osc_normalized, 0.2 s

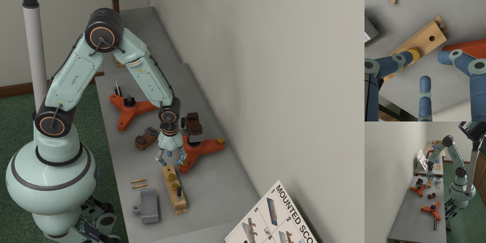R 352 -102 123, 0 1 -100, 92 38 1, 40, tips 0 -28 146, 24 14 146, -24 14 147. Base. Camera 97 -1091 1237, 21 71 -67, 96 -28 1

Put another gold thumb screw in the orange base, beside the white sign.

[-0.010, -0.126, -0.079, 0.001, 0.001, 0.085, 0.43, 0.000, 0.000, 0.000, 0.000, 0.000, 0.000, 0.000, 0.000, 0.000, 0.000, 0.000, 0.000]
